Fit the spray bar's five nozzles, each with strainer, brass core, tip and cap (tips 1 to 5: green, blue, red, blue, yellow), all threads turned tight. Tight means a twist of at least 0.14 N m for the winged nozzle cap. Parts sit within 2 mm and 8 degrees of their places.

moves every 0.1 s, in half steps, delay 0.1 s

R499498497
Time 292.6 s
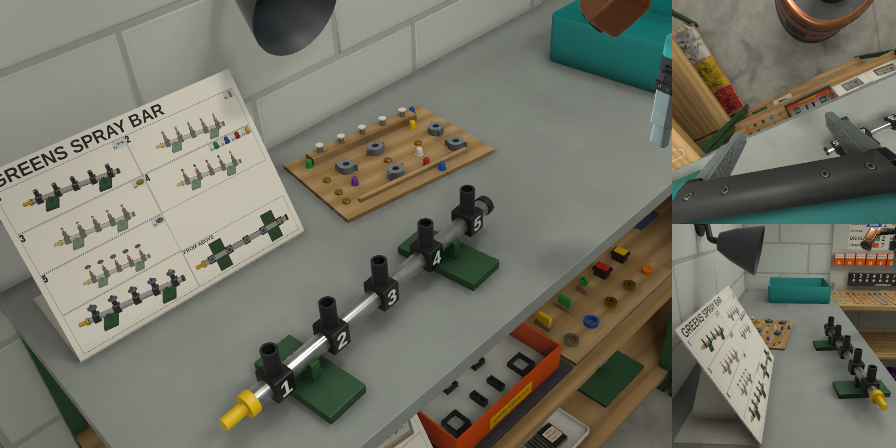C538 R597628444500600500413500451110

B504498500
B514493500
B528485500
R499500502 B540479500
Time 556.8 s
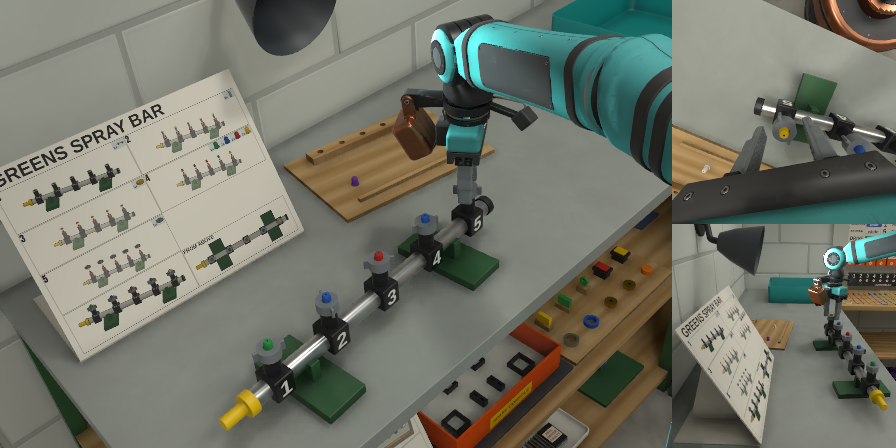C538 R533670480500600500476500403051

R502496498500498500460
R502496498500500500460
hold
R500498498
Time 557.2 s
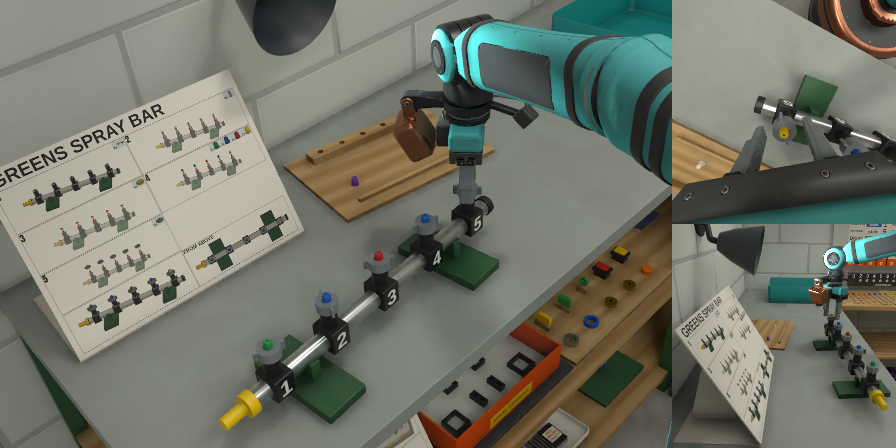C538 R533670480500600500480500402051

R500498498500500500460
R500498500500500502490
R500498500500500502490
R500498500500500500490
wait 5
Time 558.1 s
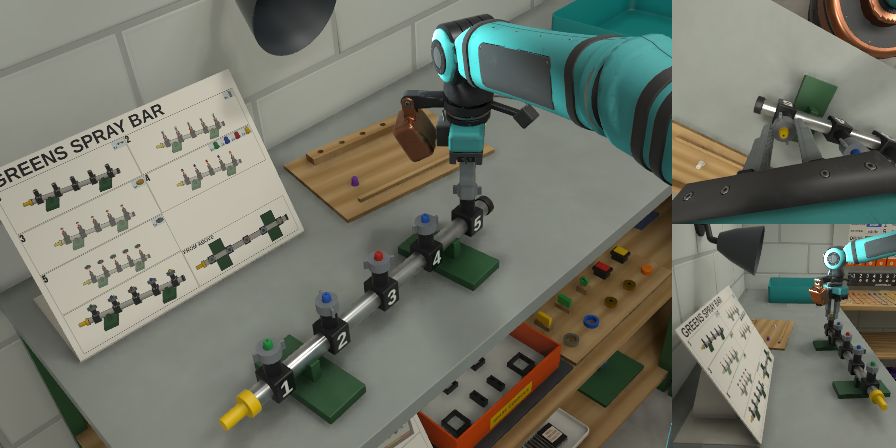C538 R533670480500600500480500402030

R500498500500544500500
R500498500500586500500
R500500500500620500500
R500500500500634500500
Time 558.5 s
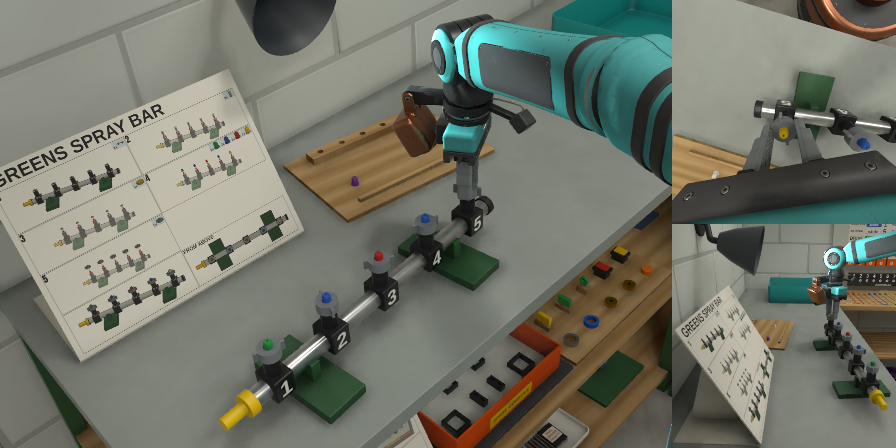C538 R533670480500600500455500410030

R500500500500638500500
R500500500501640501500
R500500500502640501500
R500500500502642501500
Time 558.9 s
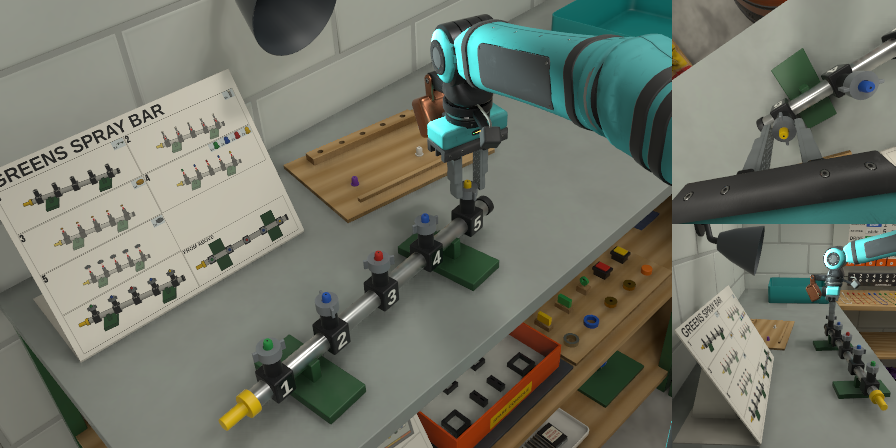C538 R533670480500600500406500465030

R500500500502642501500
R502500500502642500500
R502500500502640500500
R502500499502640499500
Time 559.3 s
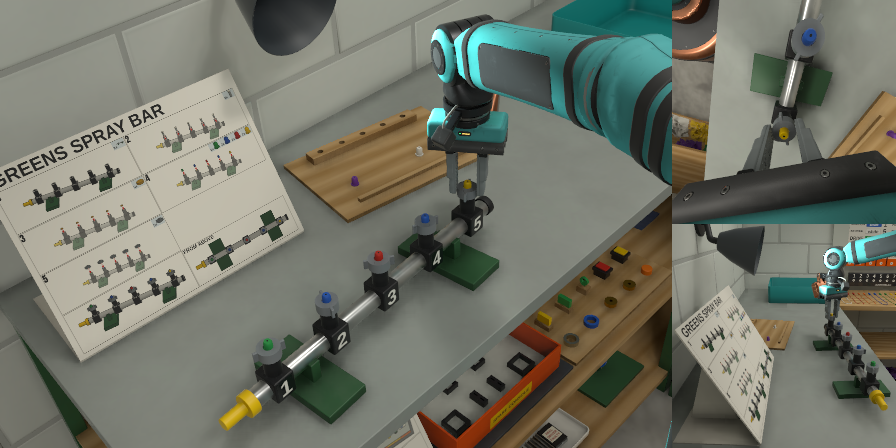C538 R533670480500600500408500540030

R503500501500640500500
R503500500500638500500
R503500500501626498500
R503500499501610498500
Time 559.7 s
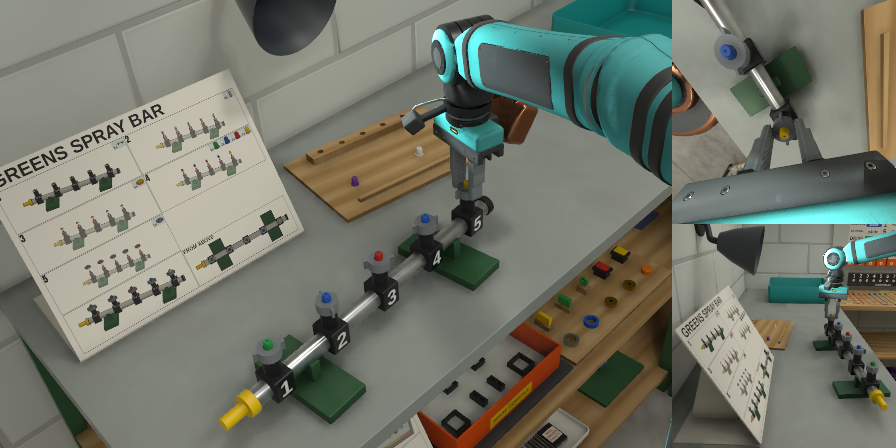C538 R532671480500600500461500592030

R503500499501588498500
R502498498500570500500
R502498498500552500500
R502498500500540498500
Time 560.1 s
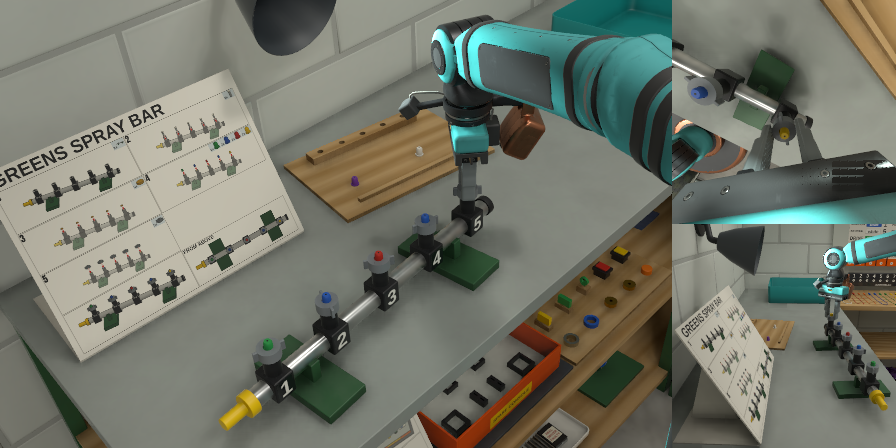C538 R532671480500600500507500600030

hold
hold
hold
R504498499500504500500
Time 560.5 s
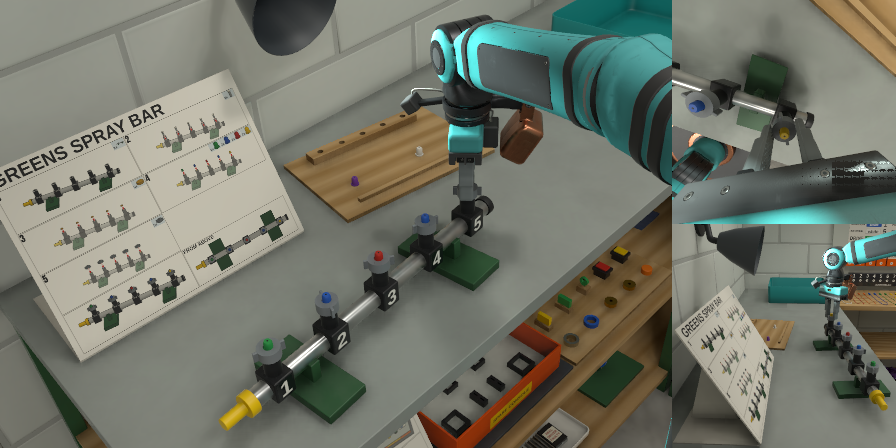C538 R532671480500600500520500598030

hold
hold
hold
R502498498500500500500
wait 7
R502498498500500500515
hold
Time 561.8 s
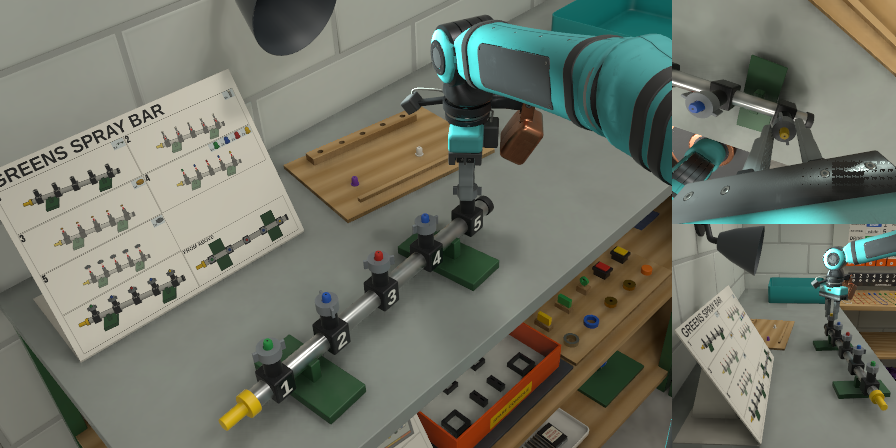C538 R532671480500600500520500598030

hold
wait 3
R500484498500502500534
R502468500
R502444500
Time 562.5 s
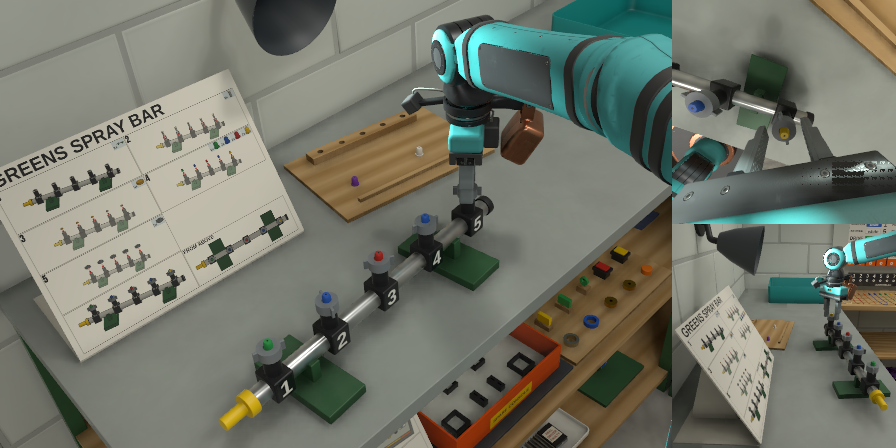C538 R533670480500600500520500598049

R502428500
R500418498
R500420498
R500430498
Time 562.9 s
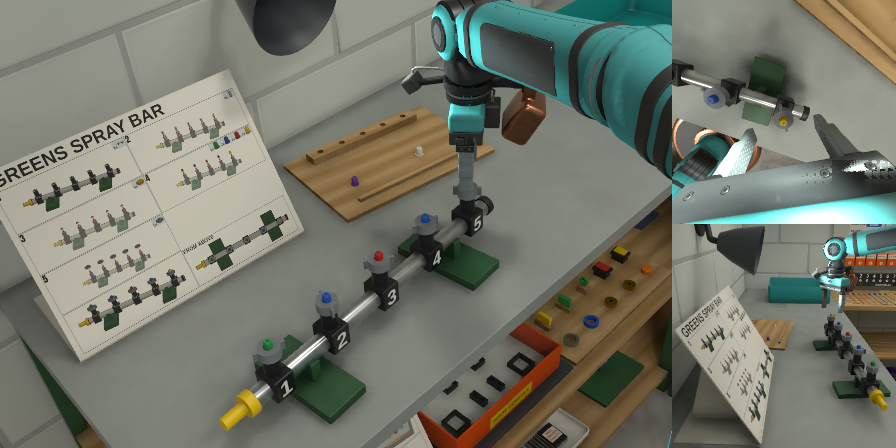C538 R533661480500600500521500598079

R500446498
R500466498
hold
hold
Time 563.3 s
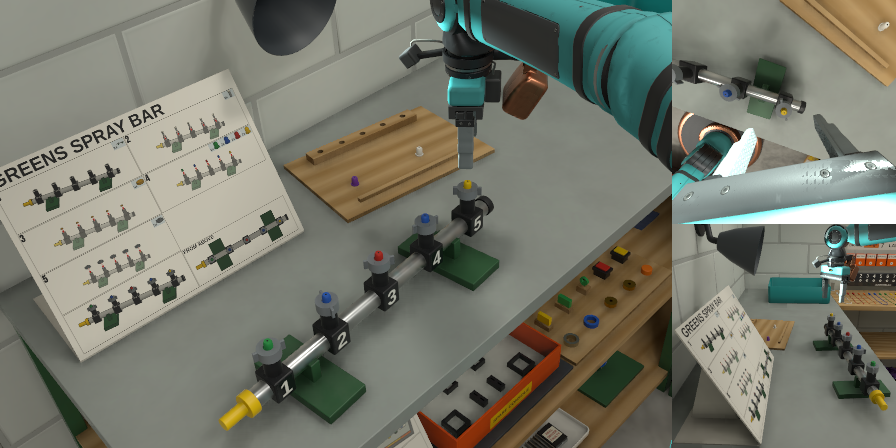C538 R533651480500600500521500598079

hold
hold
hold
hold
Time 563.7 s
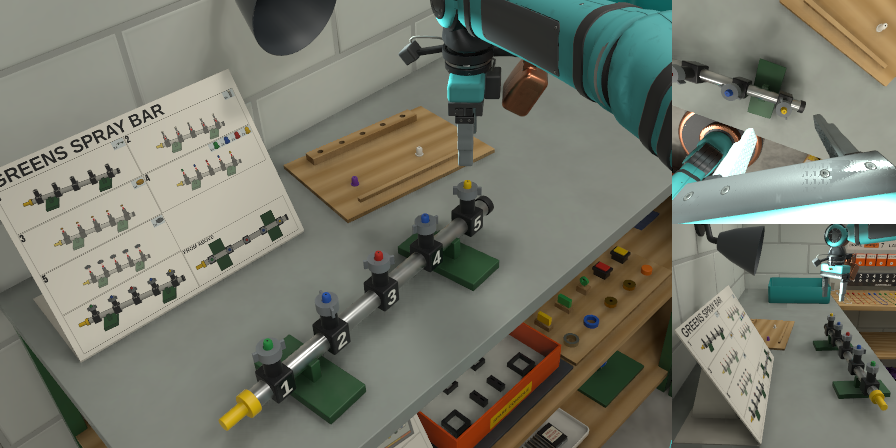C538 R533651480500600500521500598079

hold
hold
hold
hold
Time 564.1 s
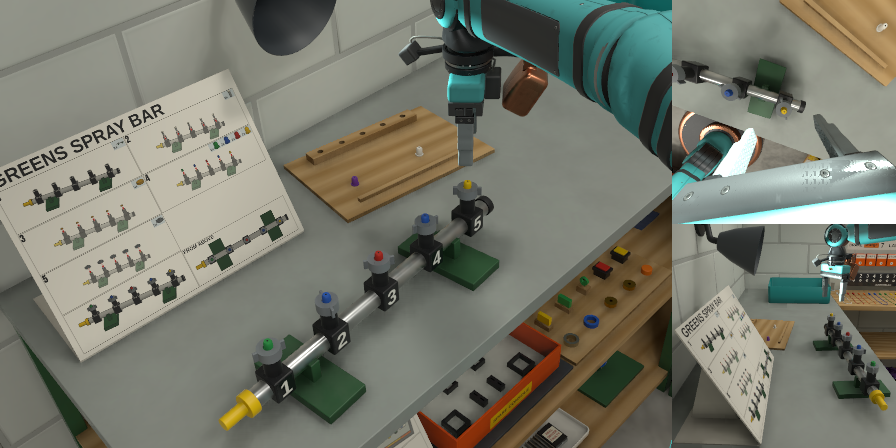C538 R533651480500600500521500598079

done
